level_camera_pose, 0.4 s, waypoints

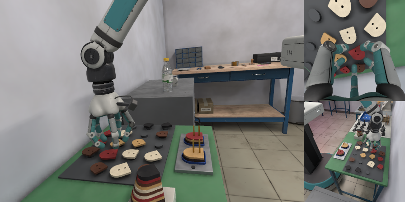R -143 243 498, 1 100 0, -100 1 -9, 56, tips 0 -36 147, 35 -11 147, 21 29 147, -21 29 147, -34 -11 147. Base. Camera 303, -2 26 97, 100 9 0
R464561374501600500400501491056t500500500i500500500m500500500r500500500l500500500 B500500500

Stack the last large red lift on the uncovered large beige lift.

R459564374500600500401501487057i500500501r500501500l499500501
